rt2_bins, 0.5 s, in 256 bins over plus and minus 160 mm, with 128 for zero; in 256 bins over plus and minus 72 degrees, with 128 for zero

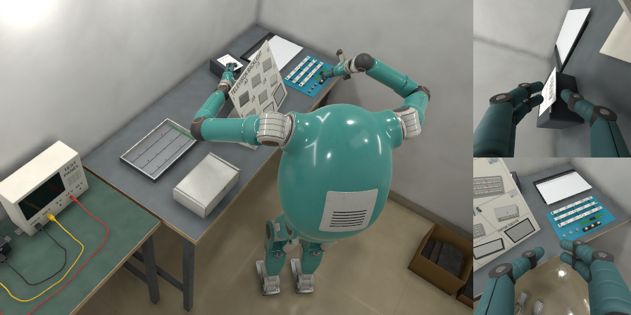R 494 -107 219, 60 29 -75, 43 -90 0, 23, tips 0 -21 145, 12 20 146, -12 20 146. L 695 278 83, 92 -36 -17, -25 -18 -95, 26, tips 0 22 145, 12 -21 147, -12 -21 147. Base. Camera -938 574 1386, 63 -14 -76, -12 -99 9

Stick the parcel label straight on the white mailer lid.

0 128 128 128 128 128 128 206 128 128 128 128 128 128 128 128 128 138 124 127 128 128 128 234 128 124 128 128 129 128 128 129 128 128 128 128
